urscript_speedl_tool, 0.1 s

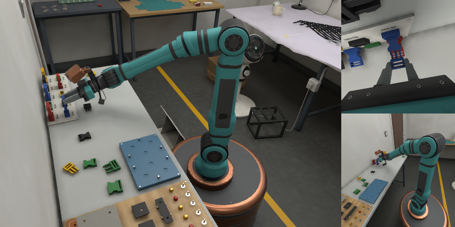R -435 690 992, -87 29 -39, 40 0 -91, 34. Base. Camera 1632, 2 60 80, 100 -4 0

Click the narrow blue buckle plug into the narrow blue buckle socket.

speedl(in_tool([0.082, 0.001, 0.024, 0.00, 0.00, 0.00]), a=5)
rq_move(255)
set_base([0.000, 0.000, 0.00])
